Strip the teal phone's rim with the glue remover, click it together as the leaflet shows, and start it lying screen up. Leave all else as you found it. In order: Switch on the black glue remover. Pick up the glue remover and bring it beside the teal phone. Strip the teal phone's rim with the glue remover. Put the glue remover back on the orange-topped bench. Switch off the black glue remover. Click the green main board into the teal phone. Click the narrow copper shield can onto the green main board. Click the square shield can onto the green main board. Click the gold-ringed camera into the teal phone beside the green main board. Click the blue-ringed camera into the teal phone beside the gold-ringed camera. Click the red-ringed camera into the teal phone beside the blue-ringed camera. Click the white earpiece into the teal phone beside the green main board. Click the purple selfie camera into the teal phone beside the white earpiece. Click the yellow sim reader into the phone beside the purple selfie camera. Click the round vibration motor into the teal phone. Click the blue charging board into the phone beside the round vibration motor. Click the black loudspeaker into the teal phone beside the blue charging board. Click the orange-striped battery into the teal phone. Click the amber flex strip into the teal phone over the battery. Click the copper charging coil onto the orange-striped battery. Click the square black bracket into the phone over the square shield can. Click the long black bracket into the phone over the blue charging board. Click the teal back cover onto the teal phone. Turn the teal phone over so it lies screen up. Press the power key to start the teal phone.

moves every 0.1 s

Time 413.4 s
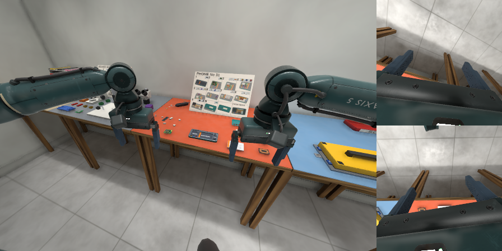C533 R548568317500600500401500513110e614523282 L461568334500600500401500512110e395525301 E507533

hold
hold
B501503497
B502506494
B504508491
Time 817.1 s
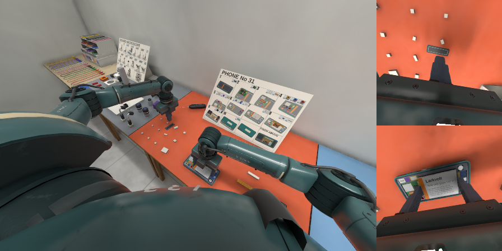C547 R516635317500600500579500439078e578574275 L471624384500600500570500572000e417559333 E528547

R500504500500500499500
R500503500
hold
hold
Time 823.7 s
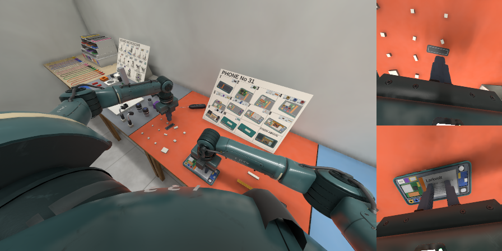C547 R515636317501600501579500439025e577575275 L471624384500600500570500572000e417559333 E528547

R501510499
R501512499
R501514499
R501515499
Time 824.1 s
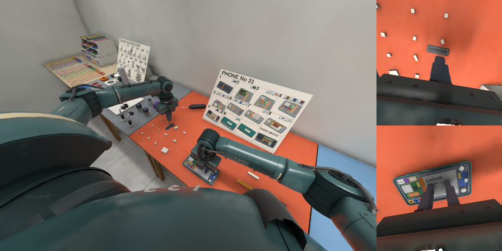C547 R515636317501600501579500439026e577575275 L471624384500600500570500572000e417559333 E528547

hold
hold
R501504499500500500493
R501494500
R501489500
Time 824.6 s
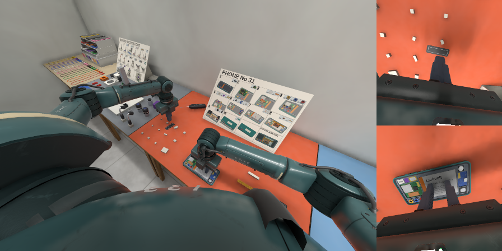C547 R516635316501600500579500439025e578574274 L471624384500600500570500572000e417559333 E528547

R501487500
R503489498500496500500
R507490498500490500500
R512491496500485500500
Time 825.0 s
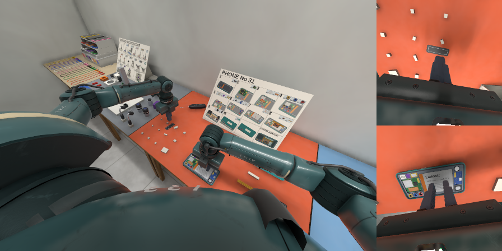C547 R518630316500600501584500446019e580572275 L471624384500600500570500572000e417558333 E528547

R516493494500482500500
R520495492500480500500
R523497491500480500500
R524499490499480500500
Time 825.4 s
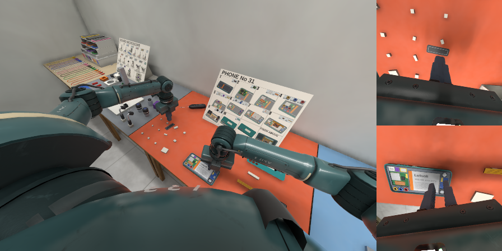C547 R526628312500600501596500472019e588569272 L471624384500600500570500572000e417559333 E528547

R525500490499480500500
R525500491500480500500
R525500490500480500500
R525500490500480500500
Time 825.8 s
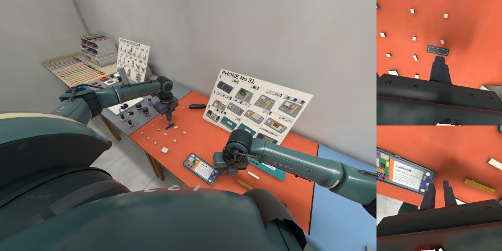C547 R537628308500600501600500501019e598566267 L471624384500600500570500572000e417559333 E528547

R525500490500480500500
R525500490500480500500
R525500490499480500500
R524501491499481499500
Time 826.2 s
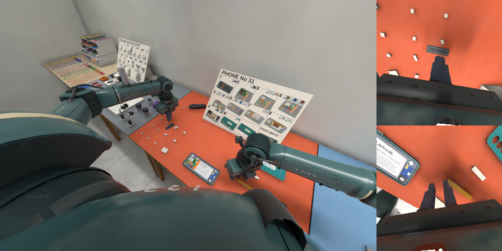C547 R547628304500600501596500529019e606562260 L471624384500600500570500572000e417559333 E528547

R523502491500480499500
R521503492500480500500
R519503492500480500500
R517504493500480500500
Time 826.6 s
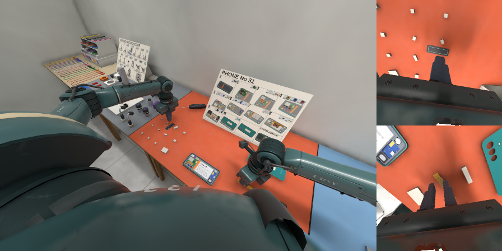C547 R556629301500600501583500555019e612560254 L471624384500600500570500572000e417559333 E528547

R514505495500480500500
R511507496499480500500
R508508497499481500500
R505508498500483500500
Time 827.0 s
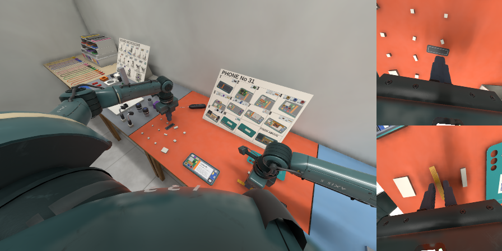C547 R560632299500600500565500576019e615558251 L471624384500600500570500572000e417559333 E528547

R502506499500487500500
R500504500500493500500
hold
R500500500
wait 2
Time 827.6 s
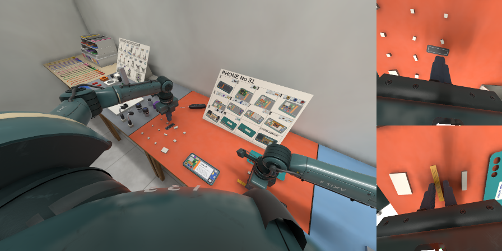C547 R560633299500600500557500582019e615559251 L471624384500600500570500572000e417559333 E528547

R501500498e501497500
R502502495501501500500e503497497
R502504495
R501505497500501500500
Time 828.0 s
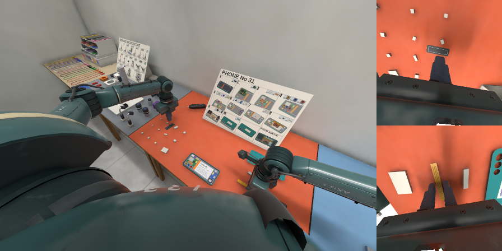C547 R561634298500600501558499581019e615558250 L471624384500600500570500572000e417559333 E528547

R500505499500501500500
R500505499
hold
hold
